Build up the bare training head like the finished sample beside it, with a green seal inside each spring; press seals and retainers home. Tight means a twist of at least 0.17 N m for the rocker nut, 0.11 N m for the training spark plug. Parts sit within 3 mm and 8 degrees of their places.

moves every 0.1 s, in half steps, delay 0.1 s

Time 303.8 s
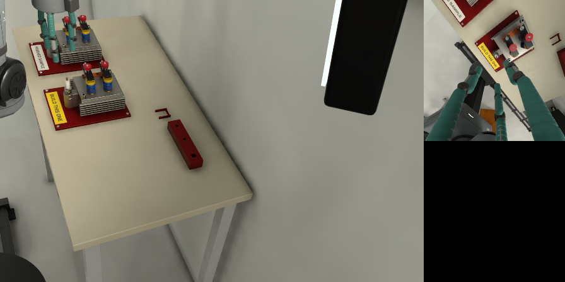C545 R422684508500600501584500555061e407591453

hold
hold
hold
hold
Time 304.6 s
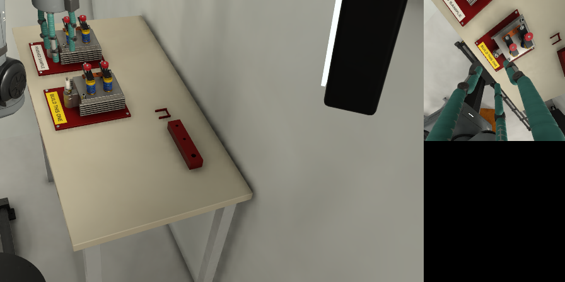C545 R422684508500600500584500555061e407591454

hold
hold
hold
hold
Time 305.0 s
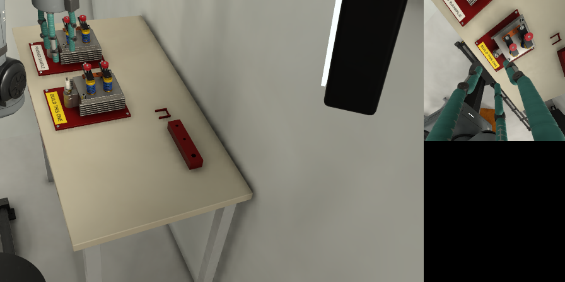C545 R422684508500600500584500555061e407591454

done
